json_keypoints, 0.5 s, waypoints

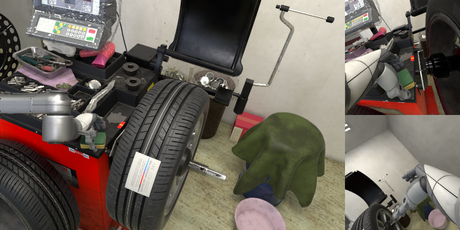R 665 -10 892, -17 99 -2, 94 16 30, 104, tips 9 -10 133, 25 112 135, 7 113 135, -11 113 131. L 281 601 711, 29 14 -95, -5 -98 -17, 79, tips 11 -3 134, 25 -99 135, 6 -99 135, -11 -99 132. Camera 413 -66 1428, 13 74 -66, 99 -7 12
{"right": {"points": [685.3, -128.5, 894.6, 607.3, -20.2, 873.8, 723.6, 0.0, 911.0], "thumb": [8.8, -9.9, 133.1], "index": [24.9, 112.2, 134.9], "middle": [6.5, 112.7, 135.4], "ring": [-11.4, 113.1, 131.4]}, "left": {"points": [245.8, 583.6, 824.1, 278.0, 551.9, 702.3, 283.2, 649.8, 718.8], "thumb": [10.8, -3.1, 133.6], "index": [25.0, -98.9, 134.9], "middle": [6.4, -98.7, 135.4], "ring": [-11.4, -99.5, 131.5]}}

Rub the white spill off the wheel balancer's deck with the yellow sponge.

{"right": {"points": [685.2, -128.7, 894.5, 607.2, -20.5, 873.8, 723.4, -0.3, 911.2]}, "left": {"points": [222.4, 572.1, 904.1, 254.5, 540.1, 782.3, 259.9, 638.7, 798.9], "thumb": [10.5, -2.1, 134.0], "index": [25.0, -99.1, 134.9], "middle": [6.4, -98.9, 135.5], "ring": [-11.4, -99.7, 131.5]}}
